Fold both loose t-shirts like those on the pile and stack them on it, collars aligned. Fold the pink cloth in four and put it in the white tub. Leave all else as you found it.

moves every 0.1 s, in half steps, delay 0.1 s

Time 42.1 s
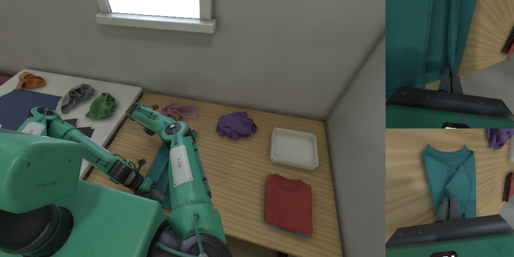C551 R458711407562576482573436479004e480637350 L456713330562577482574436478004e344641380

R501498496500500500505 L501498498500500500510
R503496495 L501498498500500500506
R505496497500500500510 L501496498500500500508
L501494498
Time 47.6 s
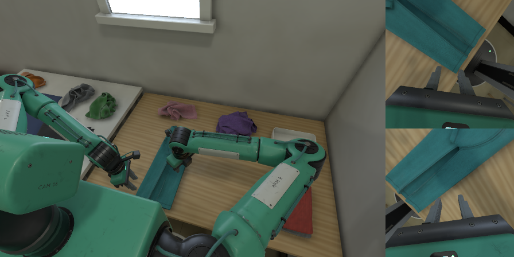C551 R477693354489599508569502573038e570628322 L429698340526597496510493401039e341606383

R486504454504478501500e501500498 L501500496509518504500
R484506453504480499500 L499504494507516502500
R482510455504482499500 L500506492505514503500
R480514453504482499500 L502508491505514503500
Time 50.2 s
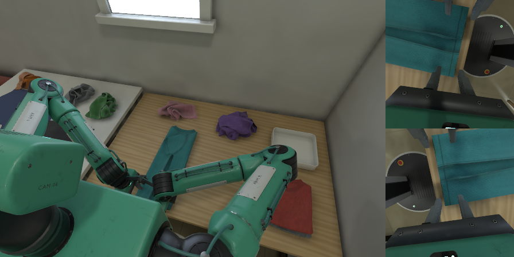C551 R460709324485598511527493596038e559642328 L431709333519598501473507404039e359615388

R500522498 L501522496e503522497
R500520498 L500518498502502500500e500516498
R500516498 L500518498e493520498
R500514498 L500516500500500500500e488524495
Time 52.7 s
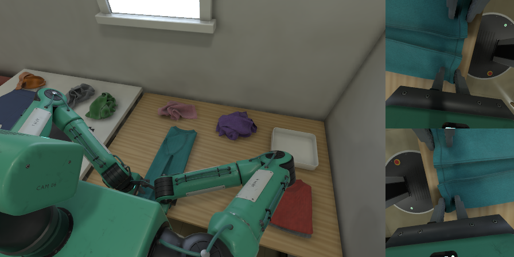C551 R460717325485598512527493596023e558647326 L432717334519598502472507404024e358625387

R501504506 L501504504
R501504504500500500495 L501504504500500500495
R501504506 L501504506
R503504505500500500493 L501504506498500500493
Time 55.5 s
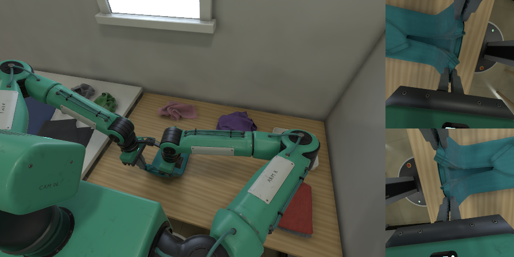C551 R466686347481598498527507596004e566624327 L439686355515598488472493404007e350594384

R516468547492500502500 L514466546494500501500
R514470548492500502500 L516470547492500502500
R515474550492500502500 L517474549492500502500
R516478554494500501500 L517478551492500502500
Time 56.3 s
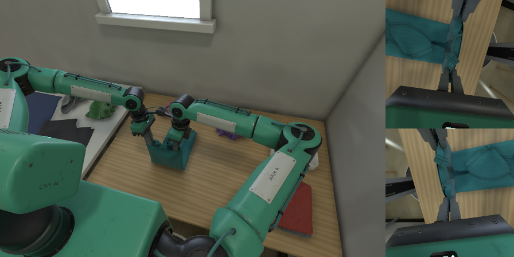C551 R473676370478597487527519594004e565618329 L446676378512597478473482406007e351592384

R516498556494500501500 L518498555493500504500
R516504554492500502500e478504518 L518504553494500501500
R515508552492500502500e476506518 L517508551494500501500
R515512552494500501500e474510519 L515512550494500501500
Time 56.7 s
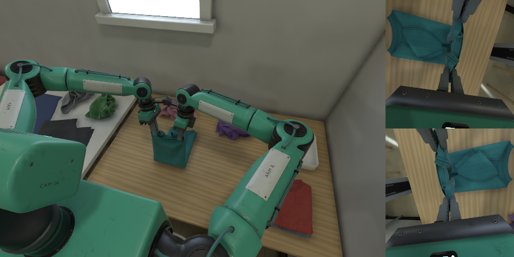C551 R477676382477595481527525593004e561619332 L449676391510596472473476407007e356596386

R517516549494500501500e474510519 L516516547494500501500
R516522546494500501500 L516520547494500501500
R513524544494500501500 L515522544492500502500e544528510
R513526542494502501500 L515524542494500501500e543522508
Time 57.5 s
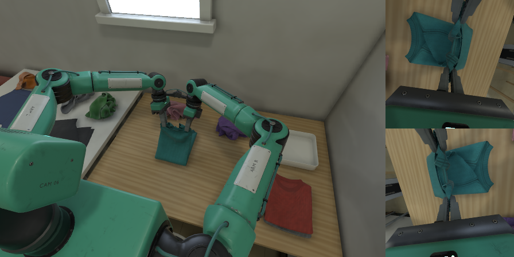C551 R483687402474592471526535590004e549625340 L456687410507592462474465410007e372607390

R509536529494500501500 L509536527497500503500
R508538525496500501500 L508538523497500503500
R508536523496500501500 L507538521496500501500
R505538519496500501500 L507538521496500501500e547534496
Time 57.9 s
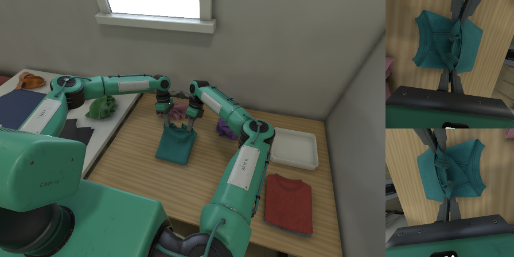C551 R486696408473591468526539588004e542630343 L458696417506591459475461411007e380614390

R504538516496500501500 L506538517496500501500
R505536513496500501500 L506536515496500501500
R505536511496500501500 L505536511496500501500
R502538510496500499500 L502536510
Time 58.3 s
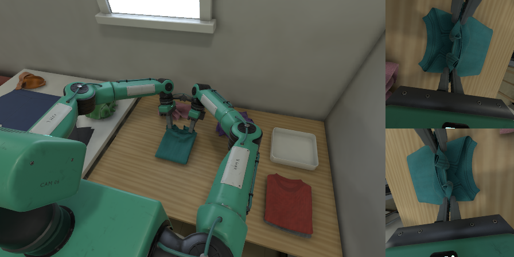C551 R487704412472589464525543587004e534634345 L459704421505589455475458413007e388621389

R502530508 L501530506498500500500
hold
R500500498 L501500498
hold
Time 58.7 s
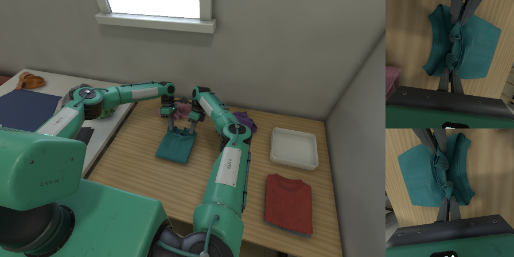C551 R487710414472589463525544586004e527638347 L459710422505589454475456414007e393627388

hold
hold
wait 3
R503498497 L498500500
R506500500 L495500503
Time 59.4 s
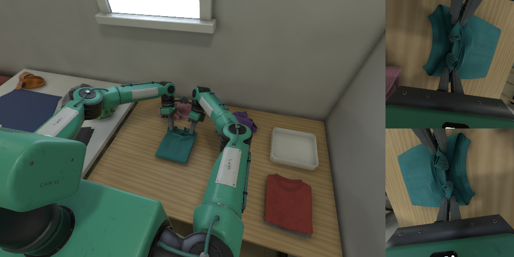C551 R487710414472589463525544586004e527638347 L459709422505589454475457413007e393627388

R507500502 L497500503
R504500501500500500510 L497500503500500500504
R502498500500500500505 L499500502
R501498498500500500505 L500498500500500500508
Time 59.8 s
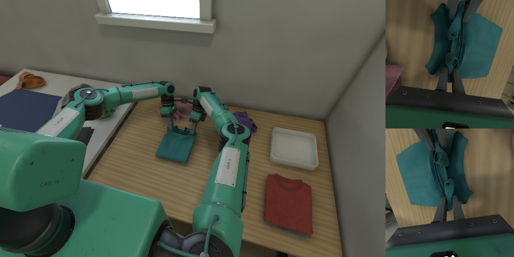C551 R488710415472589463525544586014e526638347 L459710424505589454475457413011e393628388

R500496498
L500496498
hold
R501496496500500500509 L500498498500500500510
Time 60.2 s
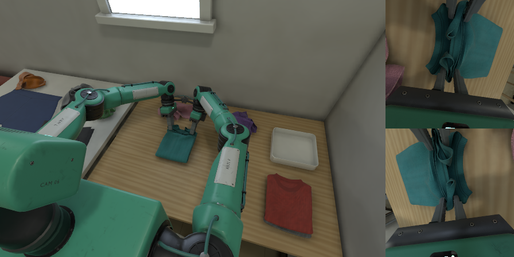C551 R488710415472589463525544586019e526638347 L459710424505589454475456414019e394628387

R501496498 L500498498
R500498500 L500498500502500500500
R501498504506500499500 L503496505506500499500
R502498510510500499500 L505496511510500498500
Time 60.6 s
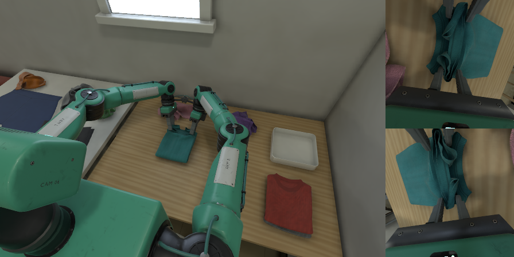C551 R488710416472589463525544586028e525638348 L459710424505589455475457413029e394628387

R505496519514500499500 L506498517512500497500
R506498525514500497500e482490509 L507498521514500497500
R507498527514500497500 L508498525514500497500e518496498
R504498526512500497500 L508498525514500497500e518498498
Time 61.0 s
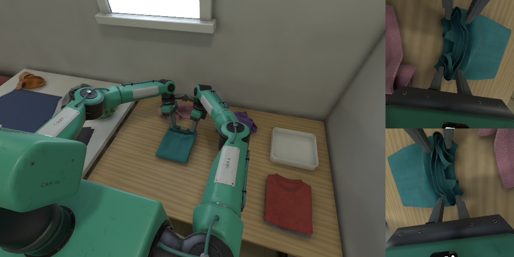C551 R490710421474592472526535590028e526636348 L461710429507592463474465410029e394627388

R502498518512500497500 L507498521512500497500e516500496
R502498510514502497505 L503498514511500495504
R504494501511510495500 L502494508511508495500
R505490495507518494504 L501490504507518496504
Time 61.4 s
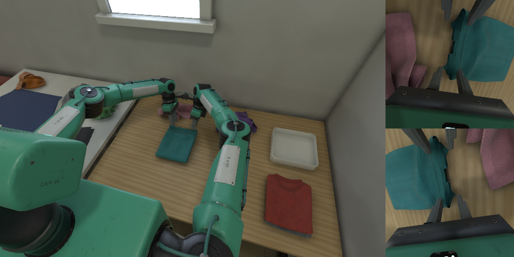C551 R490710425476595480528526592033e527635348 L462710433510595471472474407033e395625388

R508482490505522495500 L500482502505522495500
R511476485505524495505 L498474500507524494505
R514468480505522495500 L498468500507524496500
R514464476505522495504 L498462500507522496504
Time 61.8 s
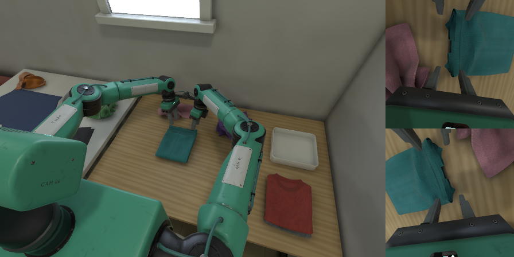C551 R492706423477597488544521587042e536632345 L462706434508596474456480412042e393623388

R517460471505522495500 L496460499505522495500
R514462467505520495500e547472480 L496462499505520495500e495478503
R507474478501512498500e524480490 L498476499503512497500
R502488491500506500500 L498488499
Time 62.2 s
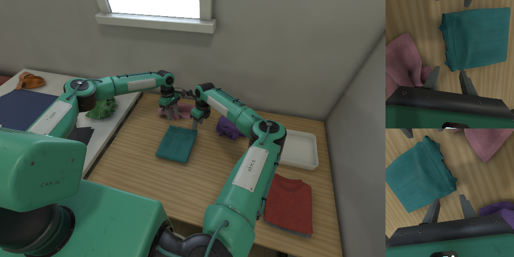C551 R495698417480598495557516580046e549627340 L462698435508597476443485419046e390617389

hold
L498500499500500500500
hold
hold
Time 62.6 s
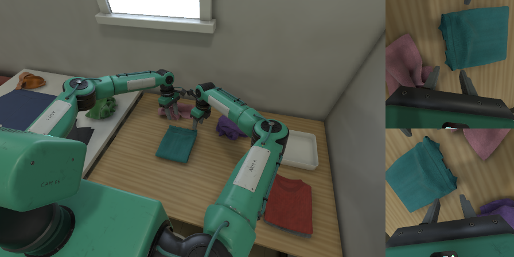C551 R496698417480598495559516579046e550625339 L461698435508597476442485420046e390616389

R499496496 L499496496
R497496497 L499496496
hold
hold
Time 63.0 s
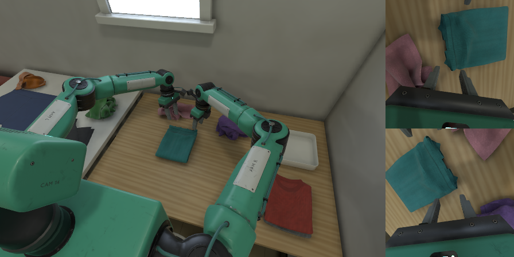C551 R495698417480598495558516580046e550625339 L461698435508597476442485420046e390616389

hold
R493496473502512500500 L500494494500514500500
R487492450504524499500 L502492491501526498500
R487492439503528497500 L506490490501530498500
R485492442503530497500 L506490490501530498500
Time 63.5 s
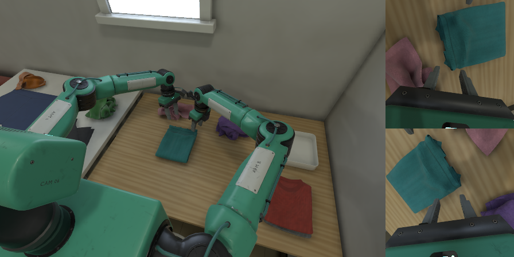C551 R494697412480598498565515574046e555625336 L462697434506597476435486426046e390616389

R484494444504530499500e531490478 L506494490501532498500
R487496448504528499500e526488481 L507496488502530500500
R485496450501530498500 L509494487502530500500
R486494454501530498500 L511494487501530498500
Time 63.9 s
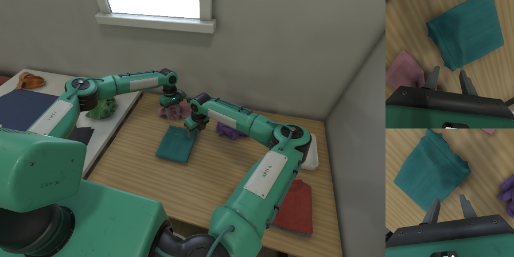C551 R491696400482598505580511559046e562622331 L463696432502597476419487442046e393616389

R489496457504530499500 L511496487501530498500e521496495
R490498461504530499503 L511498487501530498503e524500496
R489498466503528497500 L513496486503530497500e522502498
R490498469503528497500 L513498484501530498500
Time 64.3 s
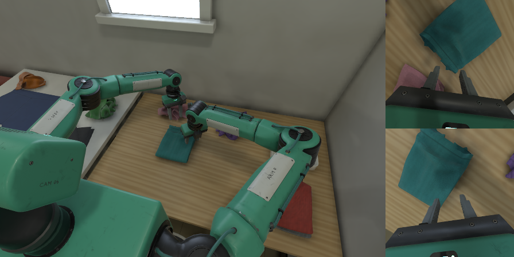C551 R488696392485598512591509540048e566620327 L466695430498597477408489462047e396615388

R491498473503530497500 L513496486501530498500
R495498479502528500500 L513498486502530500500
R493500481502524500500 L515500484502526500500
R492502485500520502500 L516502482500522502500
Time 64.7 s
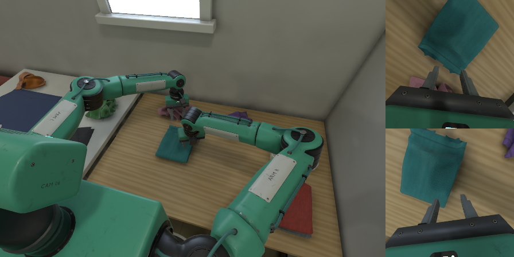C551 R487695386490598517598507519049e567621326 L469695427494598479402491484049e399615388

R490506486501520504500e498506500 L518504481499520502500
R491508488501520504500 L520508481499520502500
R489510490500518502500 L522510480500520502500
R485512491502518501500 L524512480500520502500
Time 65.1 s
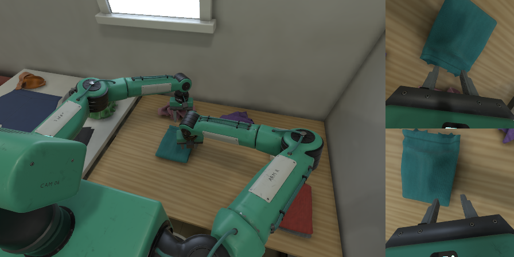C551 R485697383491598519600509504049e567622326 L474697424490597480401489500049e404616386

R484514494503518503500 L525514477499520502500
R484516494501518504500 L527516477499520502500
R484518496501518504500 L529518476500520502500e543512483
R485520498500518502500 L530518474500518502500
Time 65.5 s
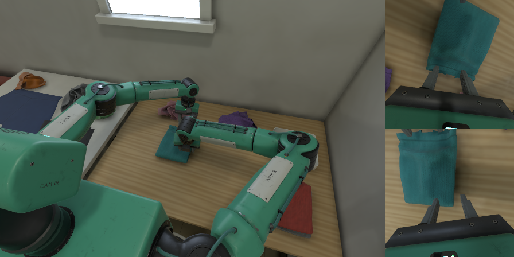C551 R482700382491597521599511490049e566625327 L479700419485597482402488515049e411619384

R485520498500520502500 L530518474500518500500
R484518500503518503500 L529520474498518500500
R490512501502510501500 L517512485500512500500
R496504499 L504502493
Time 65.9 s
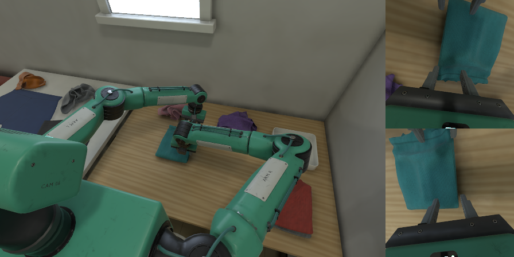C551 R479705382492597523596513477049e563630328 L486705414481597483405487529049e419622381

hold
L498498499500500500500
L498498499
R500498498
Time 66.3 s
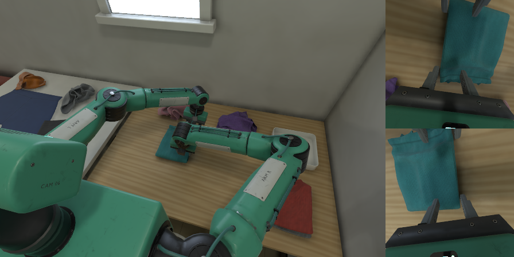C551 R479706382493597524596513476049e563630329 L487705414481597484406487531049e420622380

hold
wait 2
L496498499
R498498500
hold
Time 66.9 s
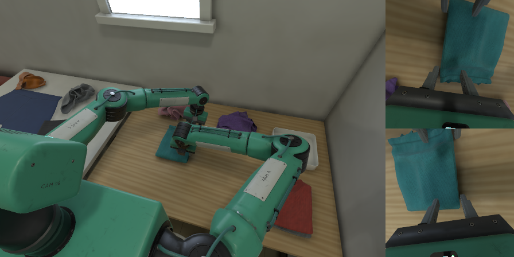C551 R479706382493597524596513476049e563630329 L487705414481597484406486531049e420622380

hold
hold
R499510496 L500510498
R501522496e496508501 L501522498
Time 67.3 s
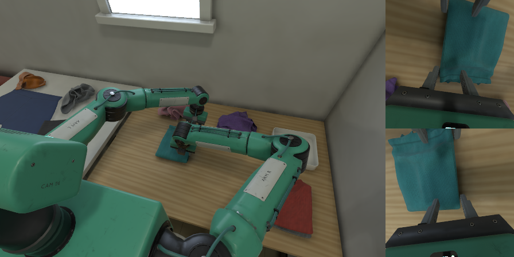C551 R479706383493597524596513476049e563630329 L487706414481597484406486531049e420622380

R503526495 L501524498
R501522498 L501520498
R500518498 L500518498
R498516499 L499516496
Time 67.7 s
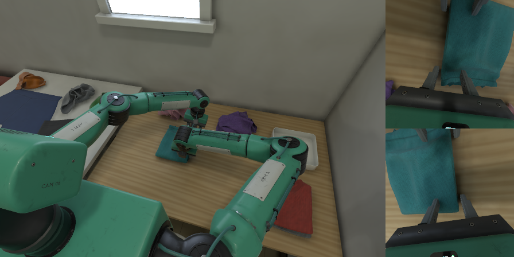C551 R479711382493597524596513476049e563632328 L488711414481597484406486531049e422626379

R498514499 L498512499
R500512498 L498510499
R500508498 L498510499
R498506499 L497508497
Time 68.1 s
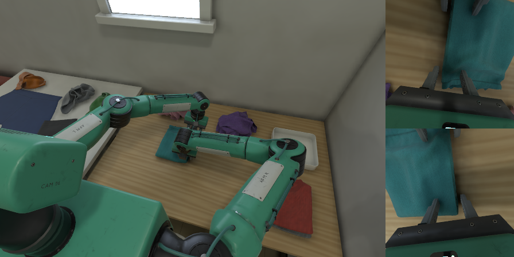C551 R479714382493597524596513476049e562634328 L488714414481597484406486531049e423628378

R498504499
hold
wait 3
R498500500 L498500499
R498502500 L498502499
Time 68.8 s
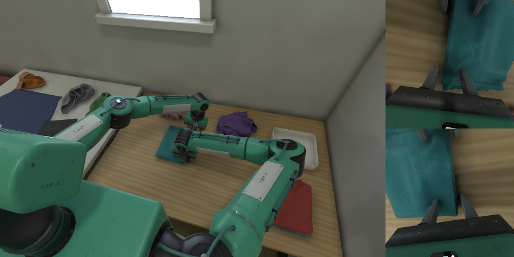C551 R479715382492597524596513476049e562635328 L488715414481597484406486531049e423629378

R498504500 L497504497
R498504500 L495504497
R498504500 L495506497
L495506497
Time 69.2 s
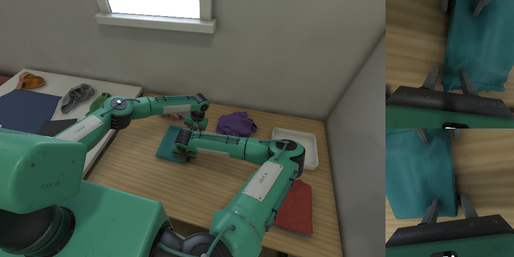C551 R479716382492597524596514476049e562636328 L487716413481597484406486531049e423630377

R498502499 L497506497
R498504499 L497506497
R498504500
hold
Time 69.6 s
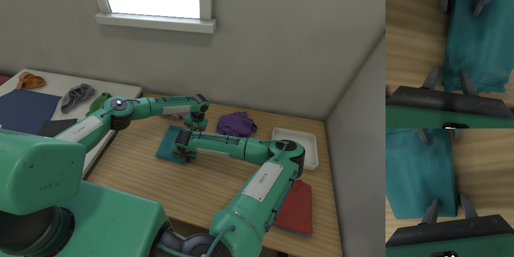C551 R479716382492597524596514476049e562636328 L487717413481597484406487531049e423631377

R498504500
hold
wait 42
R498504500500500500494 L495506497500500502495
R496504501500500502500 L493506498501500504500
